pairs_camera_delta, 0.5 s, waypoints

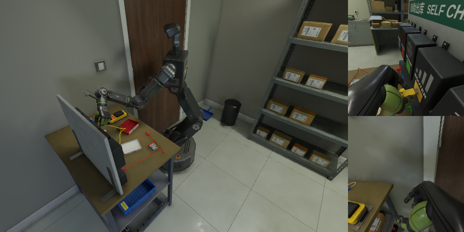R -309 -200 1566, -51 86 1, -73 -43 53, 19, tips 15 23 124, 15 71 125, 6 43 74, -10 41 66, -21 39 59. L -471 69 1029, -41 91 7, -78 -38 49, 4, tips 15 -33 124, 16 -60 125, 7 -45 63, -10 -44 56, -22 -42 50. Base. Camera 909, 3 -80 -60

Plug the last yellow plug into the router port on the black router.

R: position x=-1 y=+0 z=+0 rotation rx=+0.1 ry=-0.1 rz=+0.1 grip=+1 thumb thumb_x=+0 thumb_y=+0 thumb_z=+0 index index_x=+0 index_y=+0 index_z=+0 middle middle_x=+0 middle_y=+0 middle_z=-1 ring ring_x=+0 ring_y=+1 ring_z=-1 little little_x=+1 little_y=+0 little_z=-1 | L: position x=-1 y=+0 z=+0 rotation rx=+0.0 ry=+0.0 rz=+0.1 grip=-4 thumb thumb_x=+3 thumb_y=-20 thumb_z=-8 index index_x=+4 index_y=+20 index_z=-8 middle middle_x=+0 middle_y=+0 middle_z=+0 ring ring_x=+0 ring_y=+0 ring_z=+0 little little_x=+0 little_y=+0 little_z=+0 | base forward=+0 left=+0 turn_left=+0.0
